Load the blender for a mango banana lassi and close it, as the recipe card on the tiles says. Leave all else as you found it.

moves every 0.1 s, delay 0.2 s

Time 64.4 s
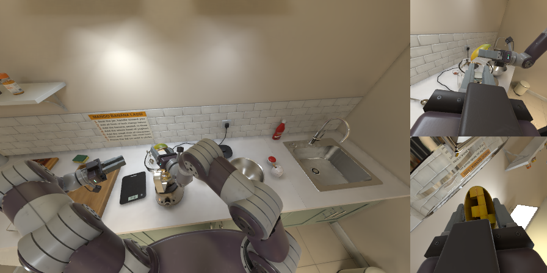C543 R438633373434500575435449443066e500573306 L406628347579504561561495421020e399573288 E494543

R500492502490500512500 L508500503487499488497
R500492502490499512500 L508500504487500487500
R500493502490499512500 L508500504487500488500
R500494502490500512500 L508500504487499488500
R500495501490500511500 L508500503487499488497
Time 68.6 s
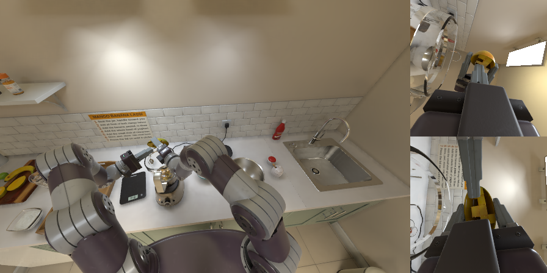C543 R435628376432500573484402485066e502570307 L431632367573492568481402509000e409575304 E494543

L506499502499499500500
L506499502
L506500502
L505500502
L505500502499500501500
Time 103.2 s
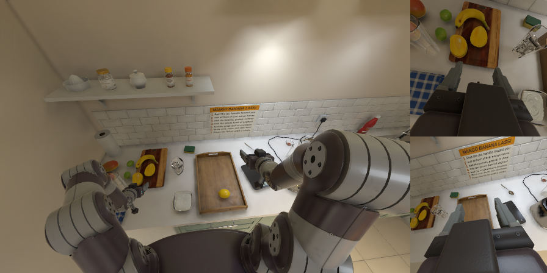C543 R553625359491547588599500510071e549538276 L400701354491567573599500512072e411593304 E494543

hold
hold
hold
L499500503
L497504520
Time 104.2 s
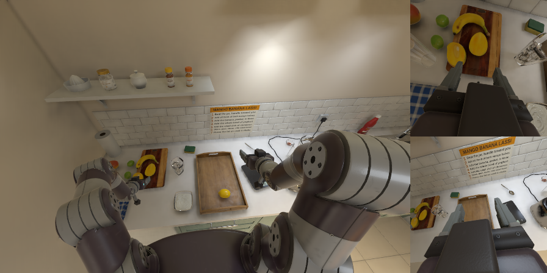C543 R552625359491547588599500510071e548538276 L397705368492568573599500511072e412598311 E494543

L495512542499500500500
L496515536
L496518528
L498521522
L499524518
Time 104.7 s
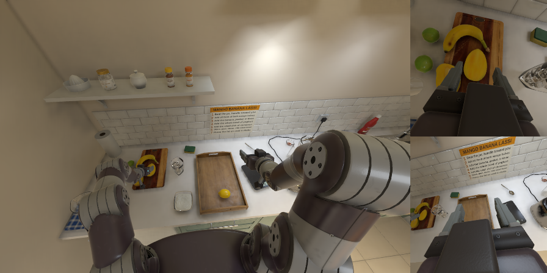C543 R552625358491547588599500510071e548538275 L394713394494570572600499510072e415615321 E494543

L499524515
L499514508
hold
L500499499
hold
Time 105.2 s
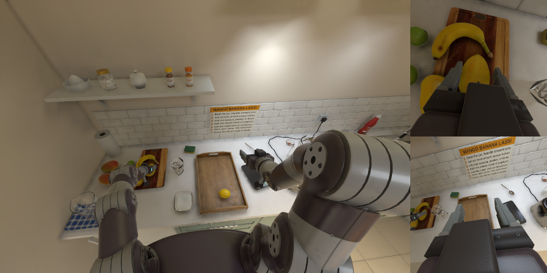C543 R552625358491547588599500510071e548538275 L393724402494570571600499510072e416629323 E494543

hold
L500501497
L499504496500501500500
L499504495
L499503495
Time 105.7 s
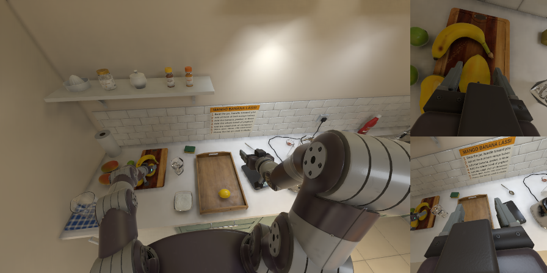C543 R552625358491547588599500510071e548538275 L392725402493569572600500510072e416630323 E494543

L500501496
hold
hold
hold
L500499499
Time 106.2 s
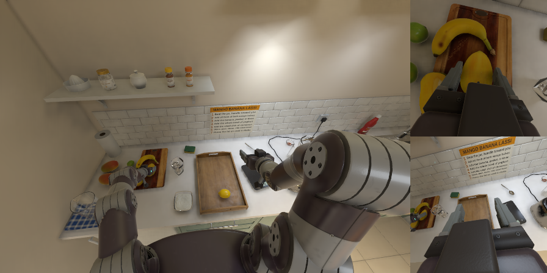C543 R552625358491547588599500510071e548538275 L392726401494569572600500509072e416630322 E494543

hold
L501502499
L501505499
L501506499
L501507498
L501506498499500500500
L501506497
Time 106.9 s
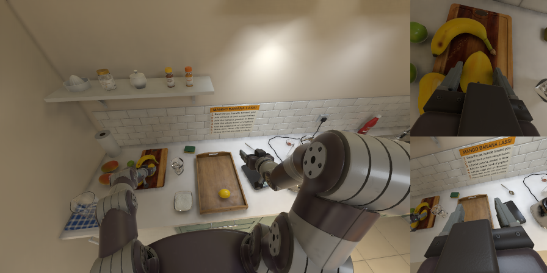C543 R552625358491547588599500510071e547538276 L392727401494569572600500509072e415632322 E494543

L501507497
L501508497
hold
hold
L501508497
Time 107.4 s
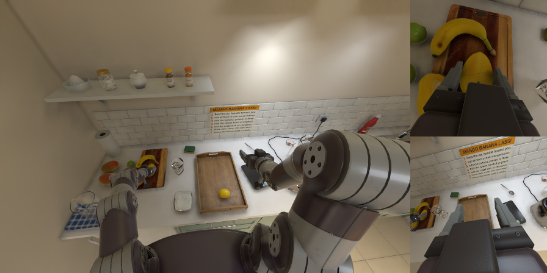C542 R552625359491547588599500510071e547538276 L392728402493568573600500509072e415633322 E494543

hold
hold
L501508496
hold
L501509496
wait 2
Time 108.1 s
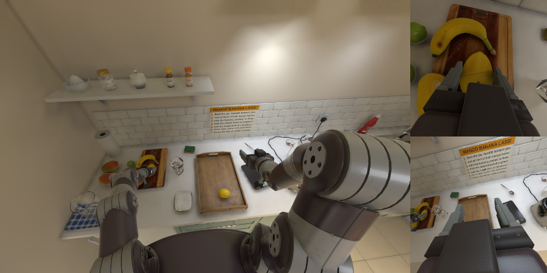C542 R552625359491547588599500510071e547538276 L391728402493568573600500509072e415634322 E494543

L500500499499500500500
L501500497498500500510
L501498498
L501496497499500500520
L501492499500500500500
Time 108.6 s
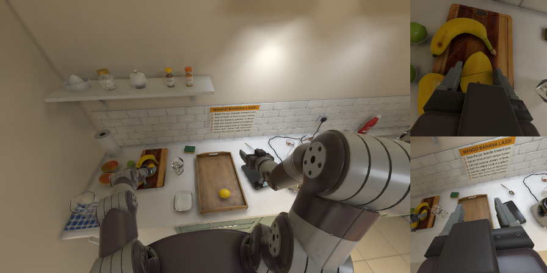C543 R552625359491547588599500510071e548538276 L392728401494569572600500509082e416633322 E494543

L501494498
hold
hold
hold
L501505497500500500497
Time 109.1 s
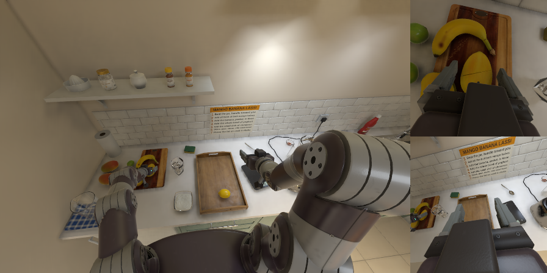C543 R552625358491547588599500510071e548538275 L392726401494569572600500509093e416630322 E494543

L502510494
L502511494500500500497
L501509497
L500504499
L500501498
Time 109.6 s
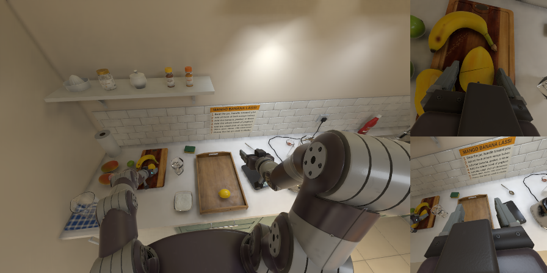C543 R552625358491547588599500510071e548538275 L393731399494570571600500509087e416635321 E494543

hold
L501499499500500500497
hold
L501499499500500500497
hold
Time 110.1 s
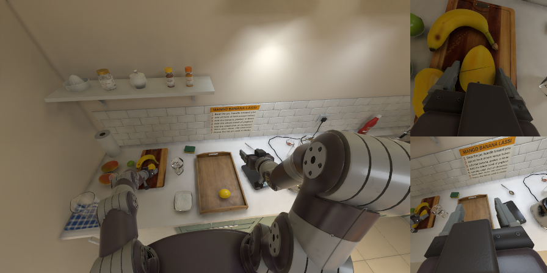C543 R552625358491547588599500510071e548538275 L393731399494570571600500509084e416635321 E494543

L500499499501500500497
hold
L501499499500500500497
hold
L501498499500500500497
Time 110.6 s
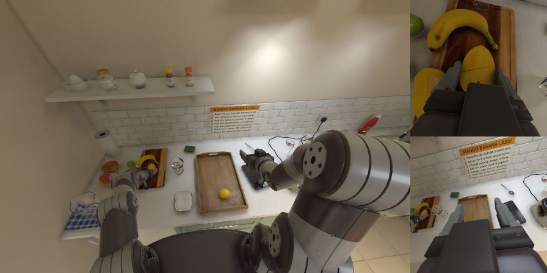C543 R552625358491547588599500510071e548538275 L392732399494569572600500509077e416635321 E494543

hold
L500499499500500500497
L500499499500500500497
L501499498500500500497
L501499498500500500497
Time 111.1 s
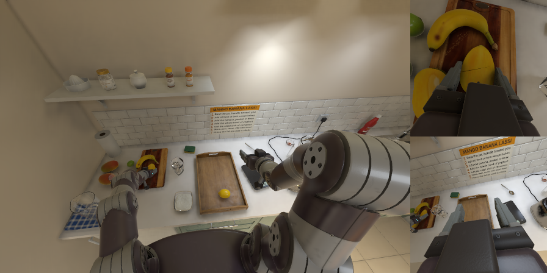C543 R552625358491547588599500510071e548538275 L392732399494570572600500509074e416635321 E494543

L501499499500500500497
L501499499500500500497
hold
L500499499500500500497
hold
L501499499500500500497
